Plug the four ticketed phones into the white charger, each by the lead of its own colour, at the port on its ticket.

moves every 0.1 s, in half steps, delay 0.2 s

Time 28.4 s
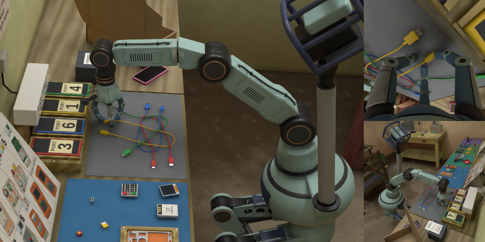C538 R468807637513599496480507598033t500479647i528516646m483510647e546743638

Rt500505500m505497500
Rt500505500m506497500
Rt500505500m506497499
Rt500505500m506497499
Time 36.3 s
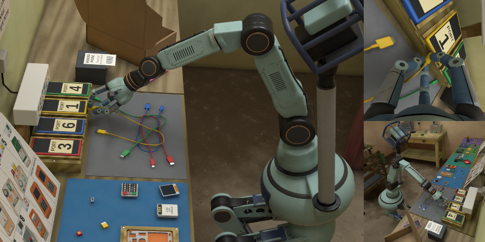C538 R455801643429571496461465585007t500493648i519511646m495504648e576716639

R492506501t500518489i480488489m522485482
R492508501
hold
R494508501
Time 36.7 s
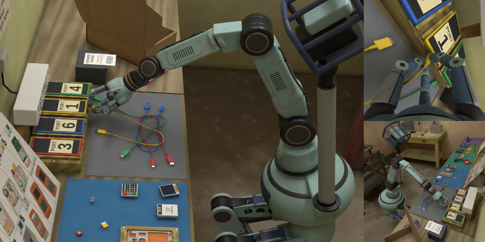C538 R455801643429570496461465585005t500495646i518510645m497504647e575716639

hold
hold
R494508501500500500500t500519488i479488488m524484480
R494510499500500502500
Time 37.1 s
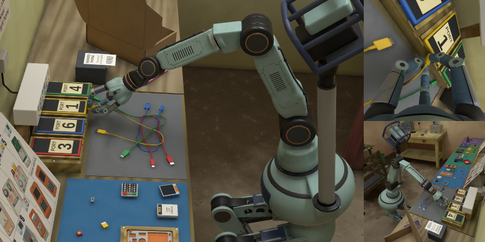C538 R454801643429570496461464585004t500495646i517510645m497504647e575716639

R496510496499500506500
R496510496499498510500
R496510500501500510500t500519488
R496510502501500506500
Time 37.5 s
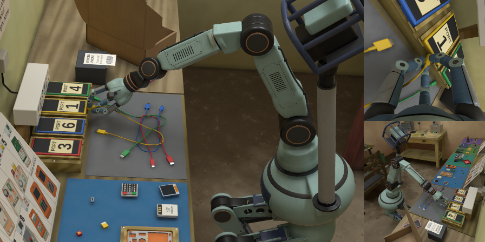C538 R454801642426567496462463585004t500495646i516510645m497505647e575716639

R496510502500500504500
hold
R496510500500500502500
R494510501500500504500
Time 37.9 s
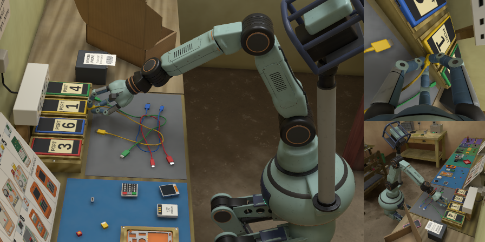C538 R454801643422563496465461585003t500495646i516509645m497504647e576716639

R492510501
R490510499
R490510499i482490490
Rt500518489i483490491m523485481
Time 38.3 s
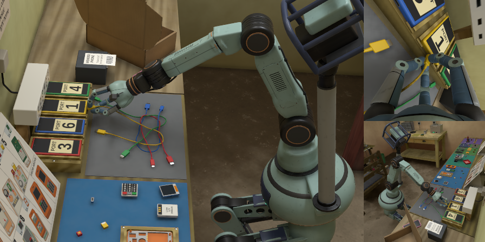C538 R454801643421561497466460585003t500495646i515509644m496504647e576716639

Rm524485481
Ri483490490
Ri483490491
Rt500517490i485492493m522486483
